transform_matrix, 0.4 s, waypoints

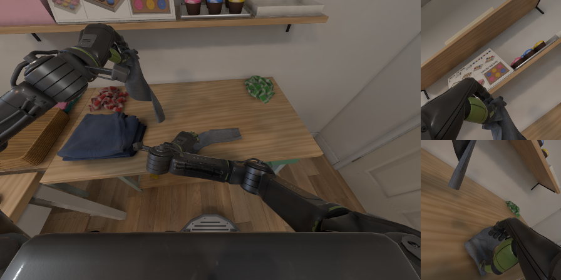R 421 104 909, 23 -8 -97, 91 -34 24, 58, tips 15 10 125, 21 83 126, 4 83 126, -13 83 122, -28 86 109. L 555 257 1226, 77 -4 -64, -64 4 -77, 0, tips 18 -44 122, 17 -60 127, 3 -54 125, -13 -48 122, -27 -50 109. Base. Head 0 54. Camera 96 3 1419, 58 0 -81, 0 -100 0
right matrix: 0.350 0.908 0.230 0.421 0.937 -0.341 -0.081 0.104 0.005 0.244 -0.970 0.909; gripper: 0.058; thumb: 0.015 0.010 0.125; index: 0.021 0.083 0.126; middle: 0.004 0.083 0.126; ring: -0.013 0.083 0.122; little: -0.028 0.086 0.109
left matrix: -0.059 -0.639 0.767 0.555 -0.998 0.042 -0.041 0.257 -0.006 -0.768 -0.641 1.226; gripper: 0.000; thumb: 0.018 -0.044 0.122; index: 0.017 -0.060 0.127; middle: 0.003 -0.054 0.125; ring: -0.013 -0.048 0.122; little: -0.027 -0.050 0.109
base: 0.000 0.000 0.000
head: -0.002 0.949

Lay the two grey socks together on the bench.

right matrix: 0.240 0.946 0.219 0.429 0.971 -0.235 -0.050 0.081 0.004 0.224 -0.974 0.950; ring: -0.013 0.084 0.122
left matrix: -0.058 -0.639 0.767 0.554 -0.998 0.041 -0.042 0.256 -0.005 -0.768 -0.640 1.226; thumb: 0.019 -0.069 0.109; index: 0.020 -0.036 0.117; middle: 0.004 -0.045 0.120
head: 0.001 0.948
